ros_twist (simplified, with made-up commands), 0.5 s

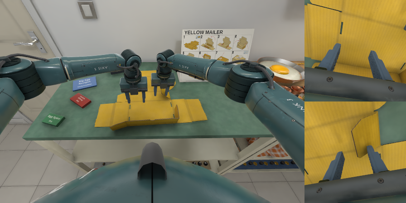R 595 -46 48, 4 5 -100, 8 -100 -4, 49. L 517 76 79, 0 -1 -100, 7 -100 0, 60. Base. Head 0 48. Camera 107 0 522, 67 0 -74, 0 -100 0

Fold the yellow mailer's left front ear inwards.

right_twist: {linear: {x: -0.107, y: -0.017, z: -0.040}, angular: {x: -0.08, y: 0.07, z: 0.00}}
right_gripper: {position: 0.060}
left_twist: {linear: {x: -0.164, y: 0.091, z: 0.067}, angular: {x: 0.02, y: 0.00, z: 1.21}}
left_gripper: {position: 0.050}
cmd_vel: {linear: {x: 0.000, y: 0.000}, angular: {z: 0.000}}
head: {pan: 0.00, tilt: 0.00}
